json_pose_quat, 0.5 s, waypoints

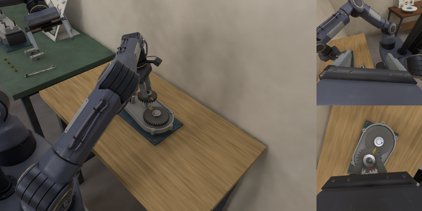R 579 -34 142, 13 -26 -96, -89 -46 1, 38. L 321 172 371, -15 -87 -47, -95 26 -18, 110. Base. Camera 14 -620 814, 54 50 -68, 71 -70 6
{"right": {"position": [0.579, -0.034, 0.142], "rotation": [0.080, 0.845, -0.515, 0.124], "gripper": 0.038}, "left": {"position": [0.321, 0.172, 0.371], "rotation": [0.355, 0.485, -0.709, 0.369], "gripper": 0.110}, "base": [0.000, 0.000, 0.000]}

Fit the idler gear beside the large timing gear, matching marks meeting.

{"right": {"position": [0.591, -0.012, 0.132], "rotation": [0.084, 0.817, -0.557, 0.125], "gripper": 0.028}, "left": {"position": [0.321, 0.171, 0.371], "rotation": [0.354, 0.484, -0.710, 0.370]}}
